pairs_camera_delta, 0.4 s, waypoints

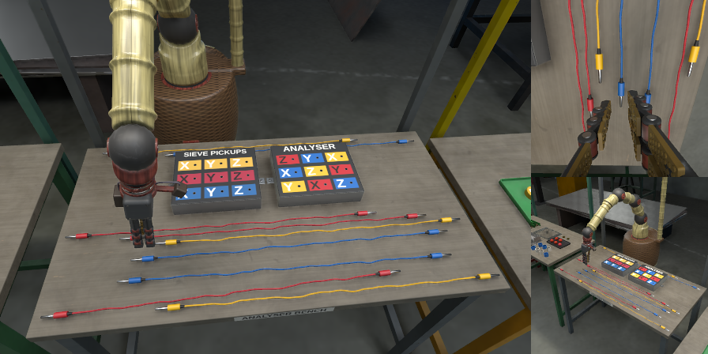R -282 135 801, -18 67 72, 18 74 -65, 24. Base. Camera 809, 3 -66 -75

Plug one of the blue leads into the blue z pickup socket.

position x=-3 y=+22 z=+13 rotation rx=-0.8 ry=+2.2 rz=+3.6 | base forward=+0 left=+0 turn_left=+0.0
